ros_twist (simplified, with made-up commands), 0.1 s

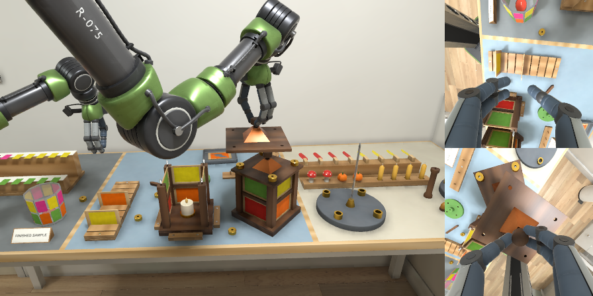R 588 -209 358, -2 -5 -100, -20 -98 6, 16, tips 0 -17 145, 12 16 146, -12 17 145. L 386 230 242, -5 -4 -100, 76 64 -7, 28, tips 0 23 146, 12 -22 147, -12 -22 146. Base. Camera -34 -633 624, 69 60 -42, 64 -77 -4

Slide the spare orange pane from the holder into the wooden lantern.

right_twist: {linear: {x: -0.007, y: 0.003, z: 0.004}, angular: {x: 0.00, y: 0.00, z: 0.00}}
right_gripper: {position: 0.001}
right_thumb: {thumb_x: 0.000, thumb_y: 0.000, thumb_z: 0.000}
right_index: {index_x: 0.000, index_y: 0.000, index_z: 0.000}
right_middle: {middle_x: 0.000, middle_y: 0.000, middle_z: 0.000}
left_twist: {linear: {x: -0.006, y: 0.002, z: 0.002}, angular: {x: 0.00, y: 0.00, z: 0.00}}
left_gripper: {position: 0.028}
left_thumb: {thumb_x: 0.000, thumb_y: 0.000, thumb_z: 0.000}
left_index: {index_x: 0.000, index_y: 0.000, index_z: 0.000}
left_middle: {middle_x: 0.000, middle_y: 0.000, middle_z: 0.000}
cmd_vel: {linear: {x: 0.000, y: 0.000}, angular: {z: 0.00}}
